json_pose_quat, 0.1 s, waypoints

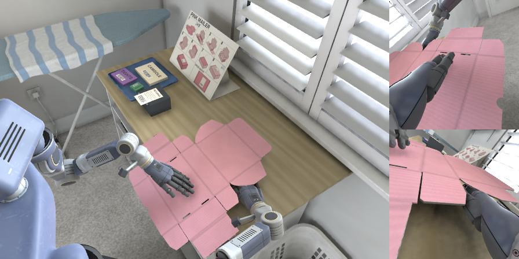R 652 -78 730, 5 41 -91, 34 85 40, 30, tips 55 104 74, 26 144 97, 5 154 102, -18 144 97, -40 123 85. L 418 80 764, 2 -21 -98, -63 76 -17, 30, tips 56 -104 74, 27 -143 97, 4 -154 102, -18 -145 97, -40 -122 87. Base. Camera 181 -528 1773, 36 59 -72, 85 -52 -1
{"right": {"position": [0.652, -0.078, 0.730], "rotation": [0.014, -0.176, -0.962, -0.210], "gripper": 0.030, "thumb": [0.055, 0.104, 0.074], "index": [0.026, 0.144, 0.097], "middle": [0.005, 0.154, 0.102], "ring": [-0.018, 0.144, 0.097], "little": [-0.040, 0.123, 0.085]}, "left": {"position": [0.418, 0.080, 0.764], "rotation": [0.025, 0.334, -0.937, 0.102], "gripper": 0.030, "thumb": [0.056, -0.104, 0.074], "index": [0.027, -0.143, 0.097], "middle": [0.004, -0.154, 0.102], "ring": [-0.018, -0.145, 0.097], "little": [-0.040, -0.122, 0.087]}, "base": [0.000, 0.000, 0.000]}

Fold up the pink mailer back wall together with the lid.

{"right": {"position": [0.651, -0.078, 0.730], "rotation": [0.006, -0.174, -0.962, -0.210], "gripper": 0.029, "index": [0.027, 0.144, 0.096], "middle": [0.005, 0.153, 0.103], "ring": [-0.018, 0.144, 0.098], "little": [-0.040, 0.123, 0.084]}, "left": {"position": [0.431, 0.068, 0.719], "rotation": [0.014, 0.335, -0.930, 0.149], "gripper": 0.028, "index": [0.026, -0.143, 0.096], "little": [-0.040, -0.124, 0.083]}, "base": [0.000, 0.001, 0.000]}
